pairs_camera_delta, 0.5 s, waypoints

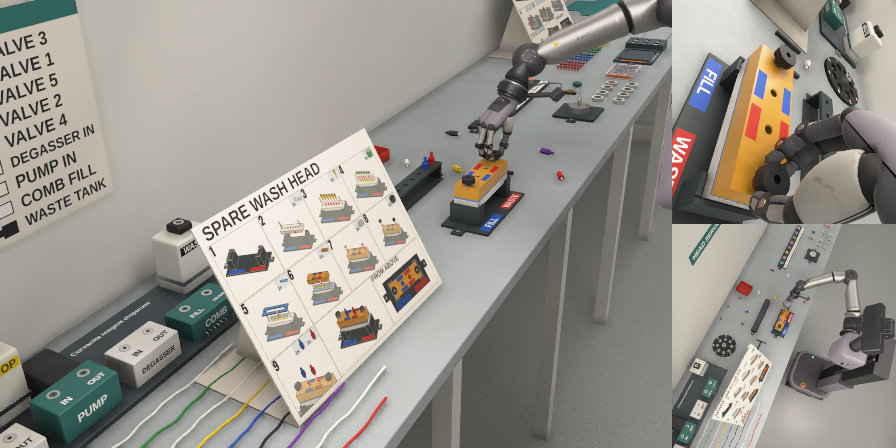R 332 -147 1596, 5 89 45, -83 29 -48, 20, tips 12 24 104, 20 56 105, 5 56 105, -8 37 47. Base. Camera 711, -5 -89 -45

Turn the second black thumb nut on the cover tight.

position x=+0 y=+0 z=+0 rotation rx=-0.2 ry=+1.0 rz=+0.6 grip=+14 thumb thumb_x=+0 thumb_y=-7 thumb_z=+0 index index_x=+0 index_y=+7 index_z=+0 middle middle_x=+0 middle_y=+7 middle_z=+0 ring ring_x=+0 ring_y=-1 ring_z=+4 | base forward=+0 left=+0 turn_left=+0.0
